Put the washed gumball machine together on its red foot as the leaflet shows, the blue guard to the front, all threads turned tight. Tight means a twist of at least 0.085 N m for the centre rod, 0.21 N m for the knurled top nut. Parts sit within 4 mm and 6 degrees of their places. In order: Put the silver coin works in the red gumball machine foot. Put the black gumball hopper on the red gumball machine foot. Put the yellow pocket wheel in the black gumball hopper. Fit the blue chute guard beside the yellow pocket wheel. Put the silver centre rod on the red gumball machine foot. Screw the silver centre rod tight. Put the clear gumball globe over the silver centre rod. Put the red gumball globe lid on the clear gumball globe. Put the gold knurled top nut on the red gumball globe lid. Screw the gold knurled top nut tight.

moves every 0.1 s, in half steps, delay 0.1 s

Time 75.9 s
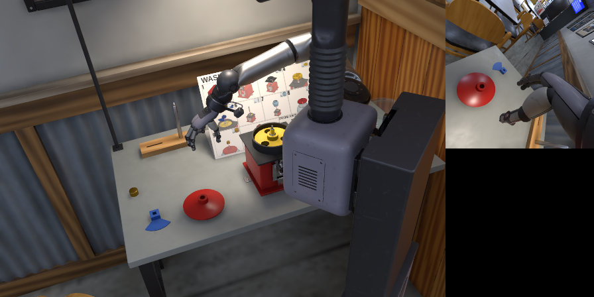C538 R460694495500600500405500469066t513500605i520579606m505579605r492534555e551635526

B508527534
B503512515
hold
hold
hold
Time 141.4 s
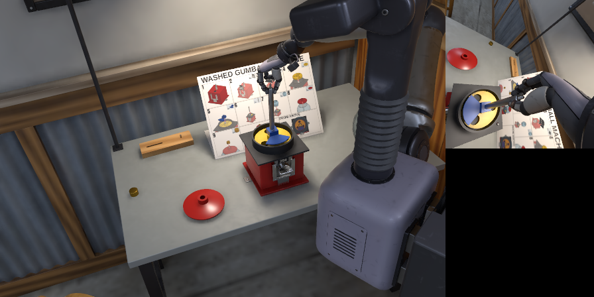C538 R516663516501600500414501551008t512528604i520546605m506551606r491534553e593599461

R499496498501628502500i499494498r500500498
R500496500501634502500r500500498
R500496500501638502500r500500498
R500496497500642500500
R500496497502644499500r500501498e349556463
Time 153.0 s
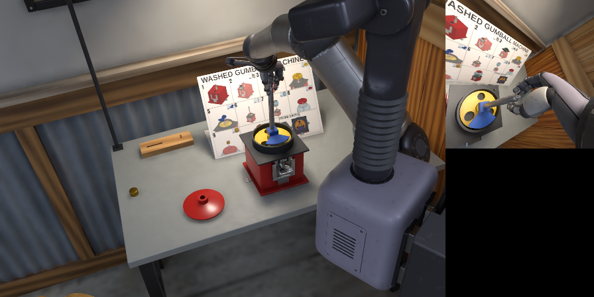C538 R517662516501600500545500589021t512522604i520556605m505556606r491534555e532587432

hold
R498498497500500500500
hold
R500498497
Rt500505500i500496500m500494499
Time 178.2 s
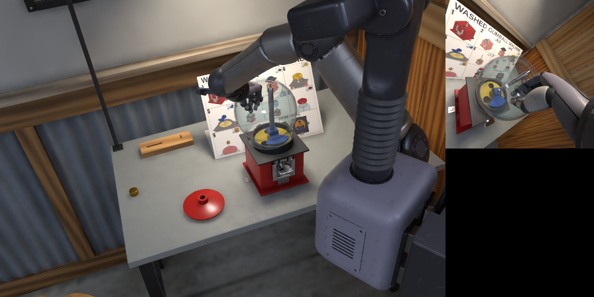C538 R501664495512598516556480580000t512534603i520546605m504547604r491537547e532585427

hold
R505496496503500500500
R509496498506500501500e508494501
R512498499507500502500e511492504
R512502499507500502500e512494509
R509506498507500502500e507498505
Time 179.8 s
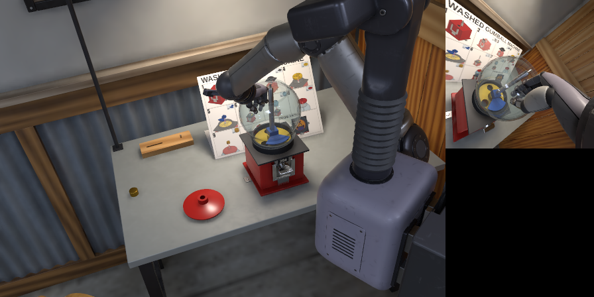C538 R505667498509598519556479580000t512534603i520546605m505547604r491537547e535585430

R510498510492500506500e514496512
R510498510491500507500e514496512
R509498511491500507500e515498513
R507500509492500506500e515498516
R507504509494500505500e514500517
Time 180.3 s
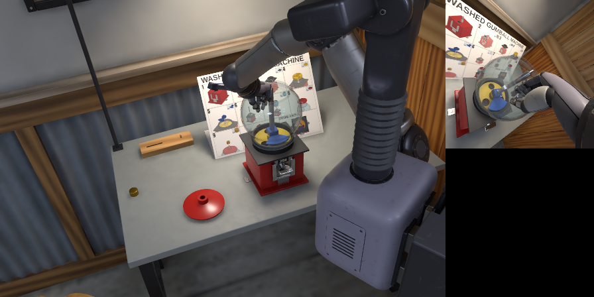C538 R507667500504599512557488581000t512534603i520546605m505547604r491537547e538584434

R507506505495500504500e508502514
R504508502497500502500e503502510
R503510500498500501500e499504508
R502510499e495504507
R502512499500500500500e495506507
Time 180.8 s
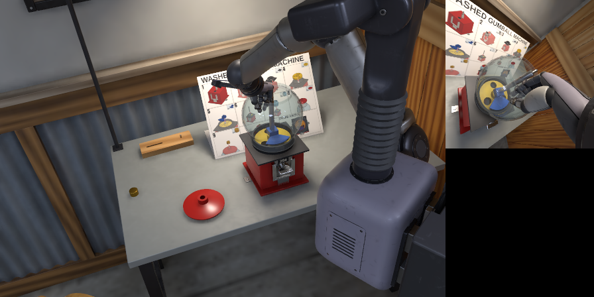C538 R508669502501600507558494581000t512534603i520546605m505547604r491537547e540584437

R502510499500500500500e495506504
R502508499e495504504
Re497502502
hold
hold
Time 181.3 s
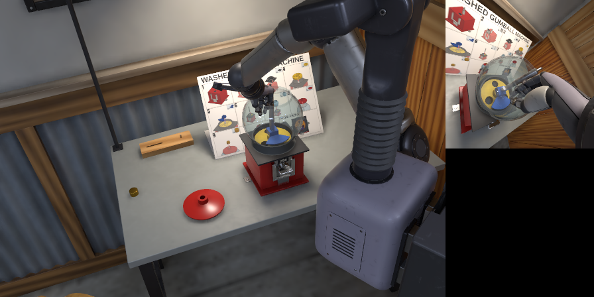C538 R508672502500600506558495581000t512534603i520545605m505547604r491537547e540585438

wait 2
R502498499500500500500t502509497i499495498m500494497
R502496499t501500500i500499500m500499500
Rt500499500i500502500m500502500
R502494499t500498500i500503500m500503500
R500494497t500497500i500504500m500504500
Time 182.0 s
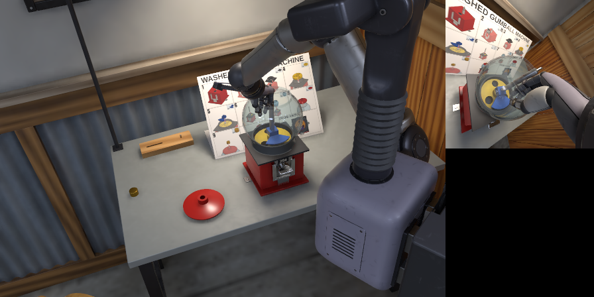C538 R508672502500600506558495582004t512531604i520547605m505548605r491537547e540585439

R499494498t500492500i501510500m500508500r500499502
R499494498t500483500i500517500m500517500r500499504
R499494498t500476501i500523500m500522501r500499504
R500486497t501475500i499524500m500524501r500499505
R500472497m500515500r500499504
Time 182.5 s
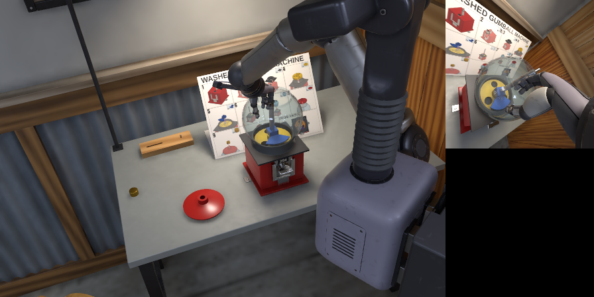C538 R508671503500600506558495581043t512513605i520567606m505568605r491535551e540585438

R500450497r500499504
R496432495500496500500
R480426490498492501500
R457436481498486501500
R427472468498480501500
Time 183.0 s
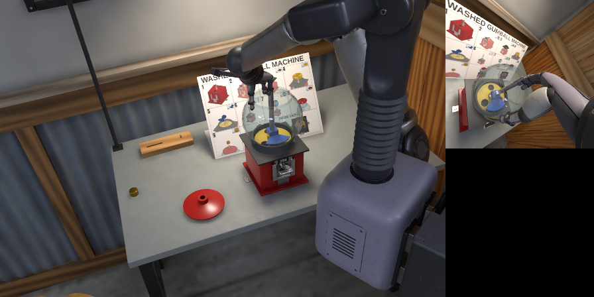C538 R507660502500600506556496583068t513499604i519580605m505579605r491534555e544582436

R404512458499476498500
R389544452499472498500e442530500
R386560452497468500500
R390568454497466500500
R394572456497466500500
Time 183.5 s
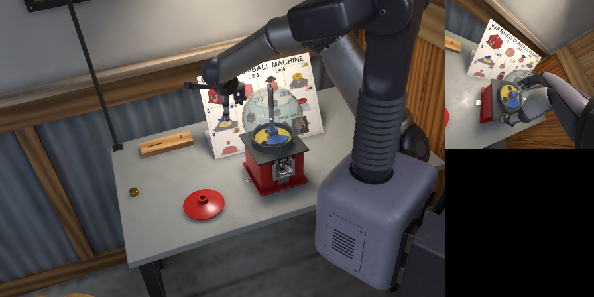C538 R486664494499600504539496592068t513499604i519580605m505579605r491534555e537585435

R401582458498464501500
R408592460498464501500
R422602465498464501500e443560509
R431610470497464500500
R445618475497464500500e453570521
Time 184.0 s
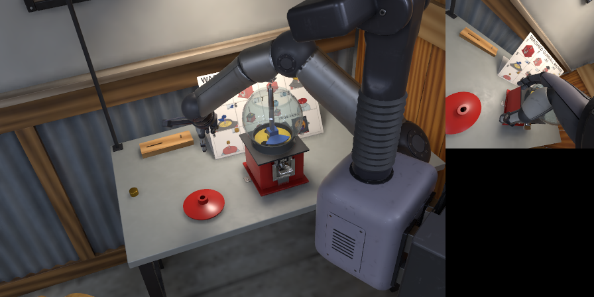C538 R467683486499600502514498599068t513499604i519580605m505579605r491534555e523596435

R454624480497466500500e456576525
R465626484498470501500e463580531
R476624489500472500500e468582530
R485614491500478500500e472578522
R491600495500482500500e479572519
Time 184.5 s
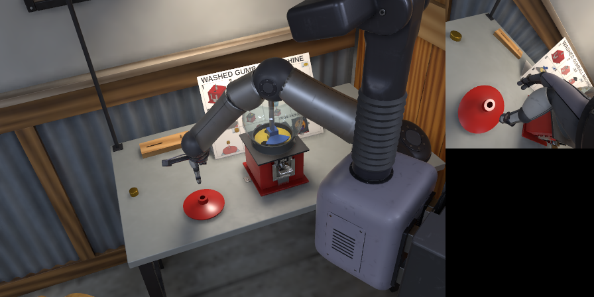C538 R458709482500600500491500600068t513499604i519580605m505579605r491534555e514612440

R493582495498488501500e488562520
R498564497500490500500e492550516
R499538498
hold
hold
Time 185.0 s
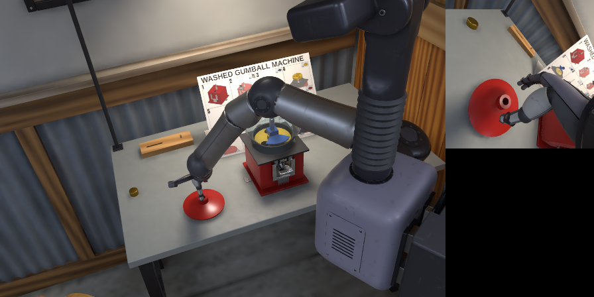C538 R457725482500600500483500598068t513499604i519580605m505579605r491534555e511625444

hold
R504514499t500506500i500496500m500496500
R507530499t500507500m500495500
R507542499i500495500m500495500
R504542499t500506500i501495500m500495500
R502536499t500506500i501495500m500495500
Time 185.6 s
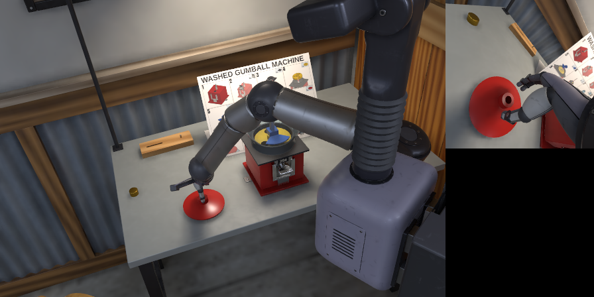C538 R458729482500600500483500599058t513505604i519576605m505575605r491534555e510628444

R502528499t500506500i500495500m500495500
R502518499t500505500i500495500m500495500
Rt500504500i500495500m500495500
Rt500504500i500495500m500495500
Rt499504500i500495500m500495500
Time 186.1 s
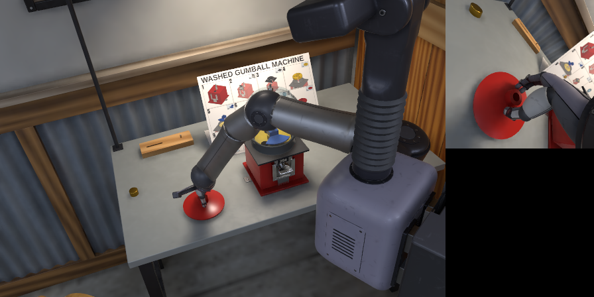C538 R458735482500600500483500598043t513512604i520568605m505568605r491534555e509633444

Ri500495500m500495500
Rt500504500i500495500m500495500
Ri500495500m500495500
Rt500504500i500495500m500495500
Rt500503500i500495500m500495500
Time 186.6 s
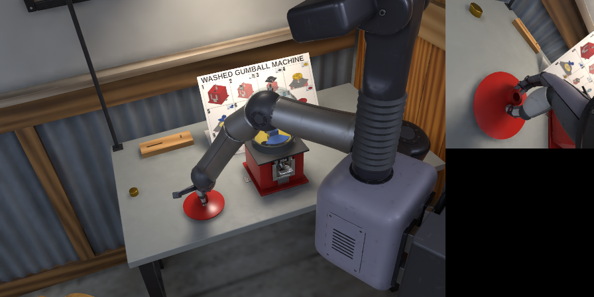C538 R458735482500600500483500598031t513517604i520561605m505560605r491534555e509633444

Rt500504500i500494500m500495500
Rt500502500i500498500m500499500
Rt501509498i499496498m500497498r500500499
Rt501516496i499494498m500495497r500500497
Rt501518495i499493497m500493497
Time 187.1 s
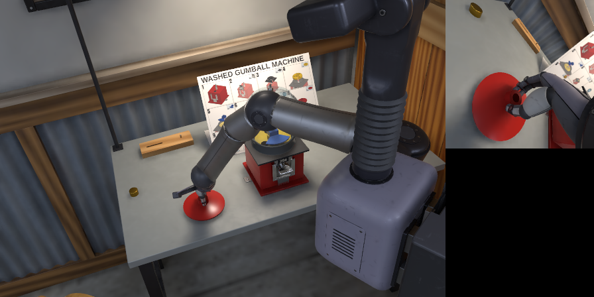C538 R458735482500600500483500598026t513519604i520557605m505557605r491534555e509633444

Ri499491498m500492498
Rr500500498
Rr500500498
Rm500492497r500500498
hold
Rr500501498
R500488500
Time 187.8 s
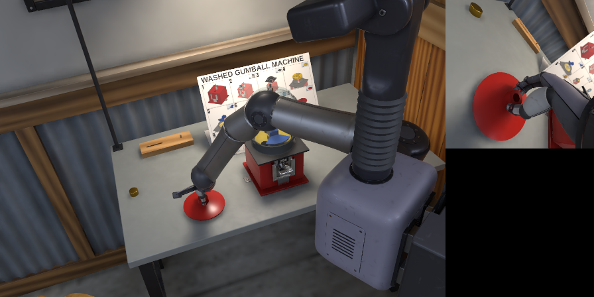C538 R458735482500600500483500598024t513520604i520557605m505557605r491534550e509633444

R500474500
R500452500498502501500r500501498
R502432499498504501500
R502410499500506500500e522430506
R500392497500508500500e527422505
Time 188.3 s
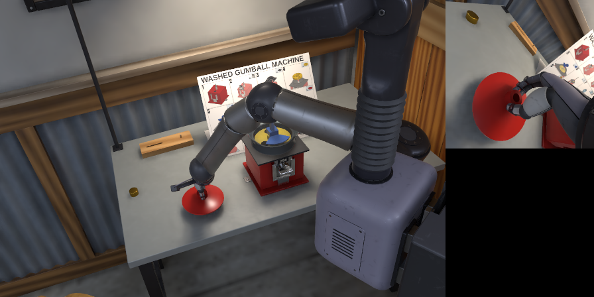C538 R458727482499600500484500599024t513520604i520557605m505557605r491536548e510628444

R500378497500510500500e534418504
R502368499500512500500e538416500
R503364498500512500500e542420498
R502360499500514500500e542426495
R504362499500514500500e542432495
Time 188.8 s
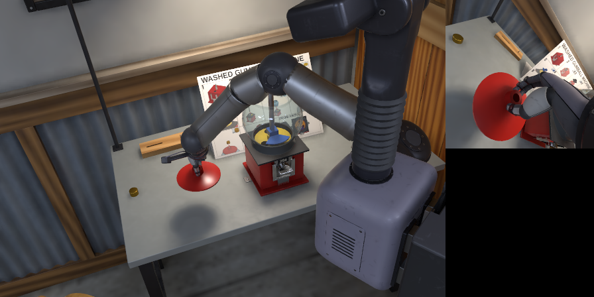C538 R458702482499600500492500600024t513520604i520557605m505557605r491536547e516612444

R510362503499516498500e543438494
R519364508499516498500e548440496
R528366513500516500500e550444496
R539370520500516500500e556446500
R551376526500516500500e558450500
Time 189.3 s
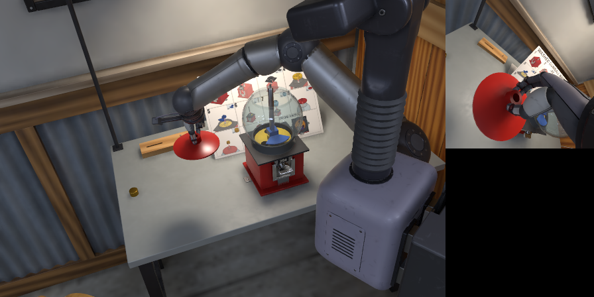C538 R461673484500600500503500600024t513520604i520557605m505557605r491536547e526598443

R563384535500518500500e562454502
R575394540500518500500e566458504
R585406547500518500500e570462509
R594416551500516500500e574466510
R600428556500516500500t502517496e575470512
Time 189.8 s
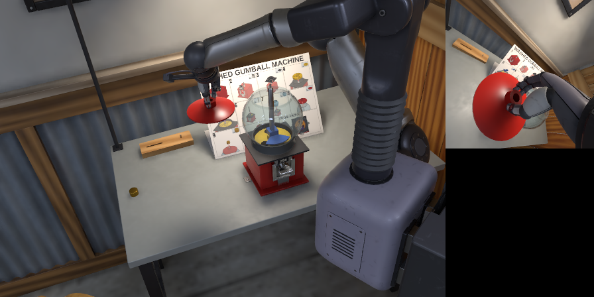C538 R475651493499600499516501599024t513520604i520557605m505557605r491536547e540588443

R605438560502516499500e575476512
R609448562502516499500e575482512
R612456562500516497500e574488513
R612468562499514498500e574492513
R611480560500512500500e571496516
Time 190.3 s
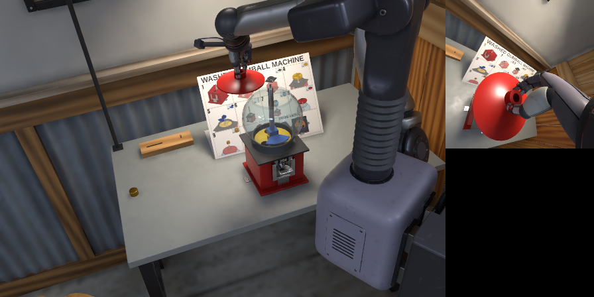C538 R498639506500600500527500596024t513520604i520557605m505557605r491536547e556583446

R599502555500510500500e564502516
R583526544502508499500e549506517
R557544531502506499500
R534550517502506499500
R515540506
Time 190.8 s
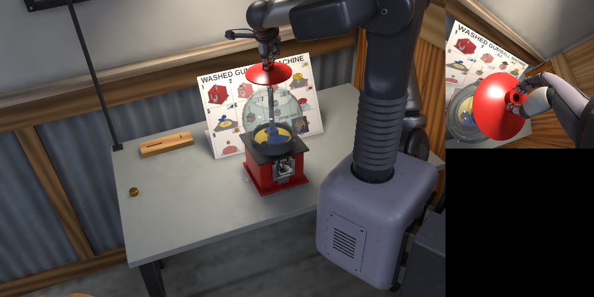C538 R516643516500600500533500594024t513520604i520557605m505557605r491536547e569583449

R504524499
hold
hold
hold
hold
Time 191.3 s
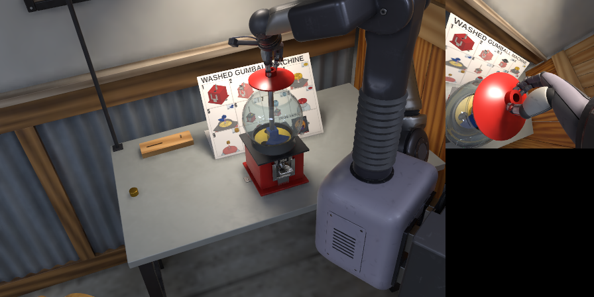C538 R517647517500600500534500594024t513520604i520557605m505557605r491536547e569584450

hold
hold
R498496497
hold
hold
R499498496
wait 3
R499500496
R498504494
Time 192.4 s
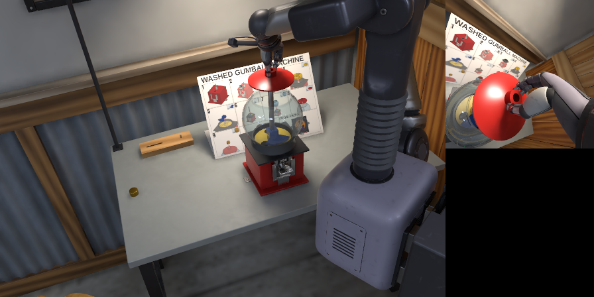C538 R517647517500600500534500594024t513520604i520557605m505557605r491536547e568584450

R498508491
R498510494
R498510494
R499512496
R499512496
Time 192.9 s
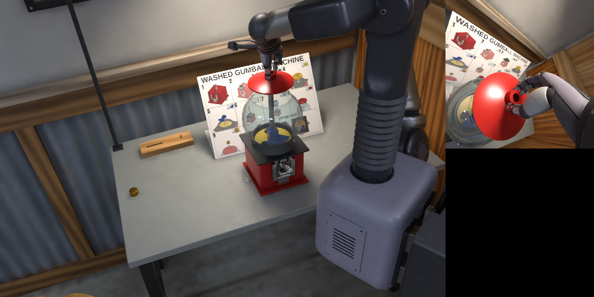C538 R517650516500600500534500594024t513520604i520557605m505557605r491536547e568584450

R500512497
R500510497
R500510497
R499510498
R499510498
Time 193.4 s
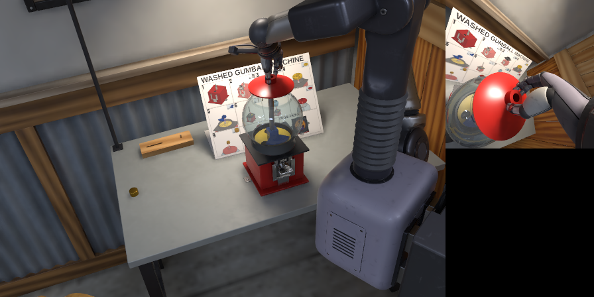C538 R517653516500600500534500594024t513520604i520557605m505557605r491536547e567584451

R500510497
R499512496502500499500
R499512496
R499512496e498504504
R500510497502500499500e499504506
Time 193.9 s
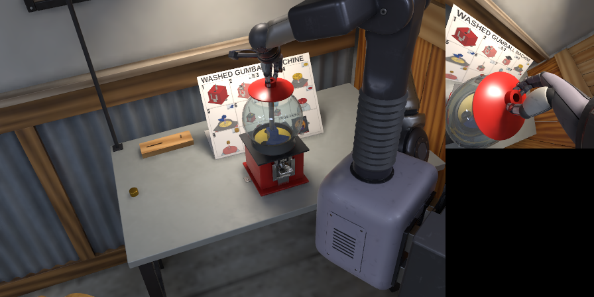C538 R517656516500600500534499594024t513520604i520557605m505557605r491536547e566585451

R500510497e499504506
R502510499503500498500
R500510497502500499500
R500508497
R500508497498500501500
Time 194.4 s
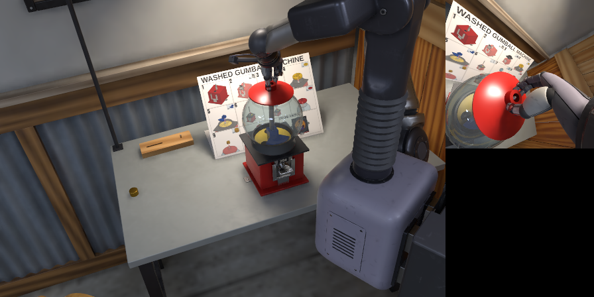C538 R517659516501600502534498594024t513520604i520557605m505556605r491536547e565585452

R500508497
R500510497
R500510497498500501500
R500508497
R500504497
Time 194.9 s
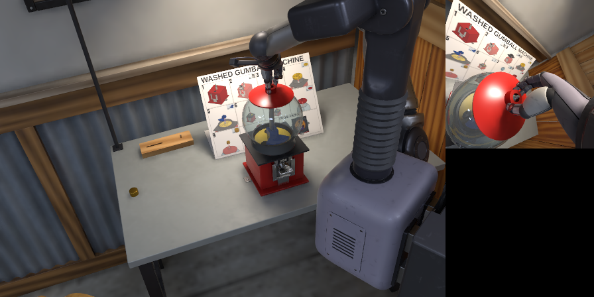C538 R517661516500600500534499594024t513520604i520557605m505556605r491536547e565586452

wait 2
Rt500509498i499496499m500496499
Rt499500500i500499500m500499500
R500498497t500498500i500502500m500502500
R499496496t500497500i500503500m500503500
Rt500497500i500504500m500504500
R499492496t500493500i500508500m500508500r500499502
R500482497t500486500i500515500m500515500r500499504
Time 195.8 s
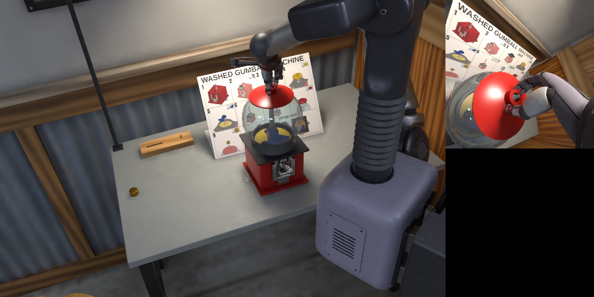C538 R517661516500600500534500594031t513516605i521561605m505560605r491536547e565586453

R500470497t500484500i499517500m500517500r500498505
R499452498r500499505
R498438497r500499504e517492489
R499432498r500500503e519492488
R500440497e517494492
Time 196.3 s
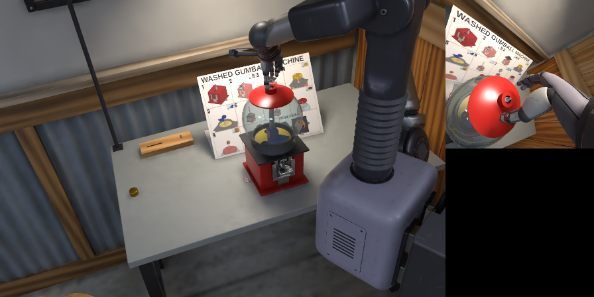C538 R517653516500600500534500594066t513500605i520578606m505578605r491534554e567585451

R500458497
hold
hold
hold
hold
B503501500
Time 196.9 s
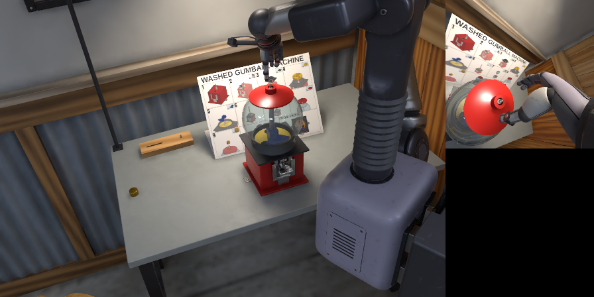C538 R517647516500600500534500594066t513499605i520579606m505578605r491534555e569584450

B512503500
B526507500
R491502502 B540511500
B550514500
B558515500
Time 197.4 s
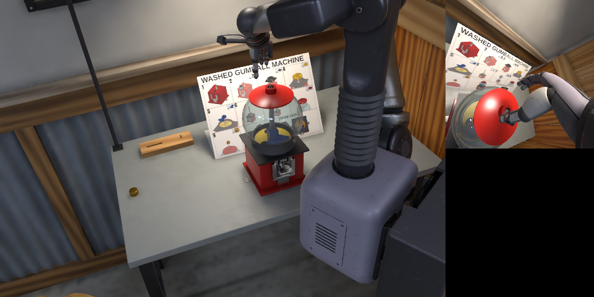C538 R507646521500600500534500594066t513499605i520579606m505578605r491534555e560584454

B562516500
B563517500
B560517500
B555515500
B545512500
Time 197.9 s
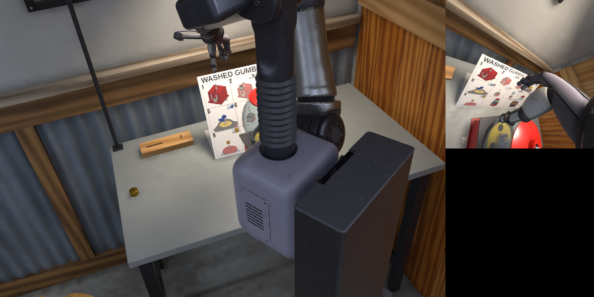C538 R478647537500600500534500594066t513499605i520579606m505578605r491534555e532584469

B533509500
R508496494501500502500 B520505500
hold
hold
hold
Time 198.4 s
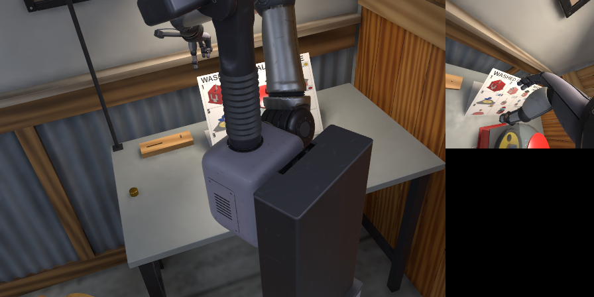C538 R466647542500600500534500594066t513499605i520579606m505578605r491534555e519583476

hold
hold
hold
R499498498
hold
